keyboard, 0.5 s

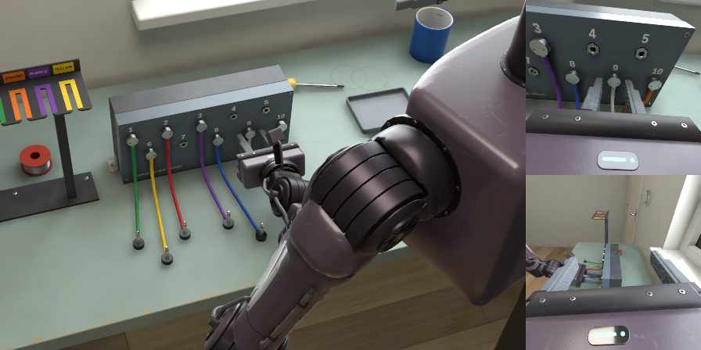R 261 865 1263, -94 7 -32, -33 -13 94, 110. L 42 1129 1126, -33 26 91, 94 0 34, 31. Camera 1199, 4 74 68, 100 -5 0

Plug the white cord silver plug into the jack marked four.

L> a1 w2 i1 x31
